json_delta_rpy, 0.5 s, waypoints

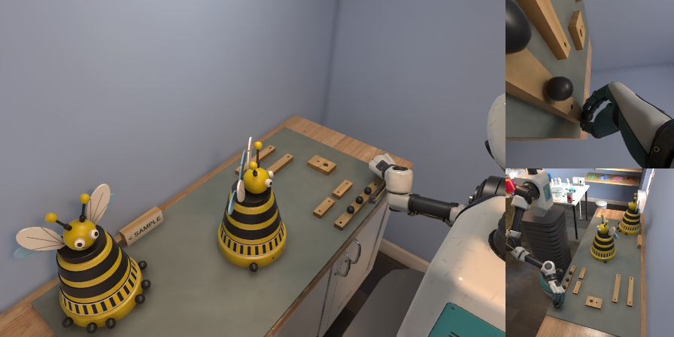R 374 -652 46, -3 -70 -72, 94 -26 21, 20, tips 15 27 125, 24 62 126, 6 63 126, -10 41 65, -21 40 59. Base. Camera 46 447 928, 51 -58 -63, -76 -65 -1

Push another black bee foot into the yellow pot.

{"arm": {"position": {"x": -0.4, "y": -0.1, "z": -0.3}, "grip": 0.04, "thumb": {"thumb_x": 1.0, "thumb_y": 12.0, "thumb_z": -2.9}, "index": {"index_x": -0.9, "index_y": -5.5, "index_z": -2.1}, "middle": {"middle_x": 0.0, "middle_y": -4.5, "middle_z": -2.4}, "ring": {"ring_x": 0.0, "ring_y": 0.0, "ring_z": -4.8}, "little": {"little_x": 0.3, "little_y": 0.0, "little_z": -4.8}}, "base": {"forward": -0.1, "left": 0.2, "turn_left": 0.0}}
